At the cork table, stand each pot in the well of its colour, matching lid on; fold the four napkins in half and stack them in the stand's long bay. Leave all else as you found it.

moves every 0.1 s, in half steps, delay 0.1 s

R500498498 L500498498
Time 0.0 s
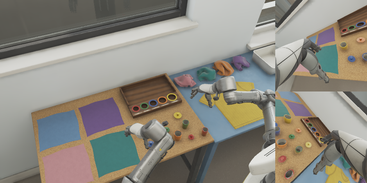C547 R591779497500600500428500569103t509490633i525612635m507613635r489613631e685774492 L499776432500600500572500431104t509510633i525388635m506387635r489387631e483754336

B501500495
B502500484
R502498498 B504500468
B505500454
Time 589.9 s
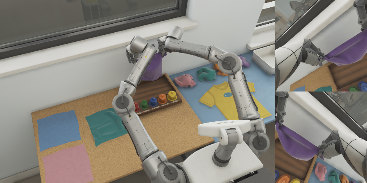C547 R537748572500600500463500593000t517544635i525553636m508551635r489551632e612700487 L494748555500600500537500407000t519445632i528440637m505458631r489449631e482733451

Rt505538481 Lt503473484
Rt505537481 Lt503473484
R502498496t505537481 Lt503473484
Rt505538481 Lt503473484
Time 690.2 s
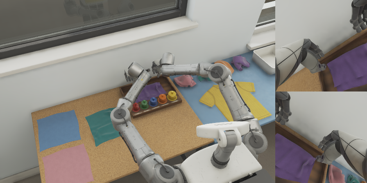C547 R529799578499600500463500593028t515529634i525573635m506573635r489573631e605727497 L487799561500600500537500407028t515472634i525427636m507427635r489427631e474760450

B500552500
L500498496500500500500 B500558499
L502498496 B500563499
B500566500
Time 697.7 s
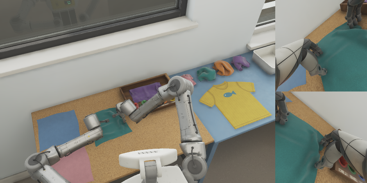C547 R470826507501600499463501593073t511506634i525595635m506595635r489596632e552723471 L429827486501600499537499407059t512487634i524412636m507411635r489411632e377780397

R500504500 L502504498
R500504500
R502504498 Li501499500
R502502498 L502504498498500500500
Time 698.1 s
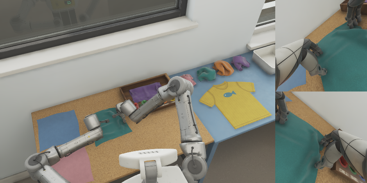C547 R470827507501600499463501593073t511506634i525595635m506595635r489596632e552724471 L429827486501600499537499407059t512487634i524412636m507411635r489411632e377780396

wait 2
Rt500497500i500504501m500505501r500503500
R502502498t499494499i500507500m501509500r500507500
Rt499491500i500510500m501514500r500509500
R502504500498500500500t498490500i500510500m501518500r500509500
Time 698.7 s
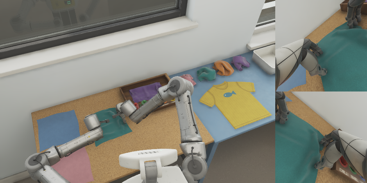C547 R470827507501600499463501593078t511503634i525599636m506597635r489600632e552724471 L429827486500600499537499407059t512487634i525411635m507411635r489411632e377780397

Rm500517500
Rm500515500
hold
R502502500t500502500m500505499 Lm499501501
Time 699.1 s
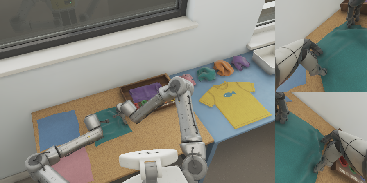C547 R470827507501600499463501593101t509493634i525609636m507612635r488609632e552725471 L429827486500600499537499407060t512487634i525411635m507411635r489411632e377780397

R504502502t500511502i499495501m500496500r500497500
Rt500521503i499489503m499491501
R506502502t500524502i499486502m499489501r500497500
R508504500t499515501i499489502
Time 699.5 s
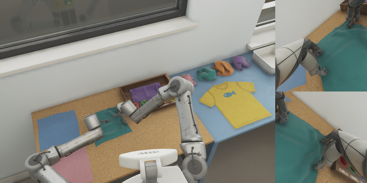C547 R470827507501600499463501593089t511503636i525607636m507611635r488606632e552725471 L429827486500600499537499407059t512487634i525411635m506412635r489411632e377780397

R508506500t498506499i499493500m500496500r500498500
R508506500t498498499i500498500r500497500 Lm500501500
R510504500t498493498i500500499m500501500
R510504502t498492498r500497500 Lm501501500
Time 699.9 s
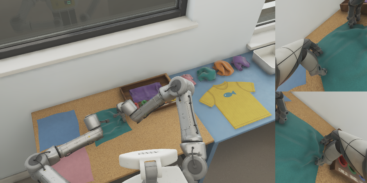C547 R471827507500600499463501593071t512514636i525600637m507604635r489604632e553725471 L429827486500600499537499407060t512487634i525411636m506411635r489411632e377780397

R508504502t498493499i499501499r500497500 Li499500500
R508504502t499496499i500500499m499499500r500496500
Rt499497499
R506504500t499497499
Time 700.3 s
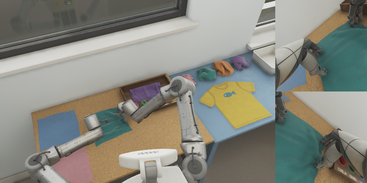C547 R472827508500600499463501593081t511505635i525601636m507604635r489600632e554725472 L429827486500600499537499407059t512487634i525411635m507411635r489411632e377780397

Rt499499500m499498501r500498500
Rr500498500
Rm499498500 Li500501500m500500501
Rm499498500
Rt500499499
Rt500503500i500498500m499497501
R504502500494502498500t500505500i500497500
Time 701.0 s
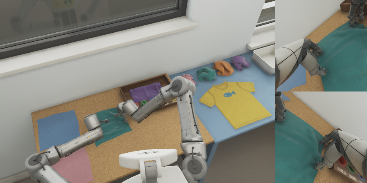C547 R473827508500600499463501593082t511503634i525601636m508603635r489597632e555725472 L429827486500600499537499407059t512487634i525412635m506411635r489411632e377780397

R504502500490502496500t500503500r500499500
R504502500490500494500m499496500
R504504500490500494500r500498500
R504504500490502496500t499494500i500503500m498498501r500506500
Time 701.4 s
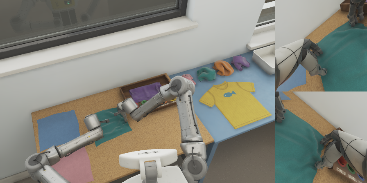C547 R473826508502600495463505593077t511507634i525598636m508603635r489596632e553723471 L429827486500600499537499407059t512487634i525412635m507411635r489411632e377780397

R502500500500500500500i500504500 L502498500500500500500
Ri500504500
Rm499498501
Li500499500
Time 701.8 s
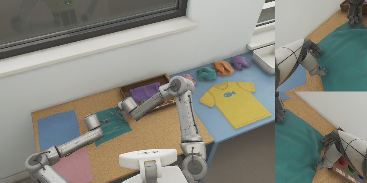C547 R472826509503600494462506592084t510501634i525602636m507602635r489601632e553723471 L429827486500600499537499407059t512487634i525412635m506412636r489411632e377780397

Ri500499500m499499500 Lm500499500
hold
L500502498
Rm499499500 Lm500499499
R502502498 L502504498
R502504498
hold
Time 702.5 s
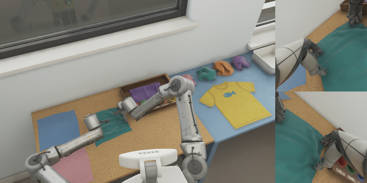C547 R472826509503600494462506592084t510501634i525601636m506601635r489602632e553723471 L429827486500600500537500407060t512487634i525411635m506411635r489411632e377780397

Li500501500
hold
R502504500 L500504498
hold
R502504502m500500501 Lm500500501
R500504506
R498504508
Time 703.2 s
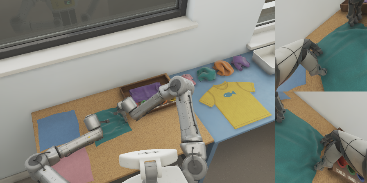C547 R472826509503600495462506592083t510501634i525601636m506600635r489602632e553723471 L429827486500600500537500407060t512487634i525411635m506411635r489411632e377781396

R498504508m499503501
R498504508m499506501
R498504510m500508501 L502506498
R498504512m500510501
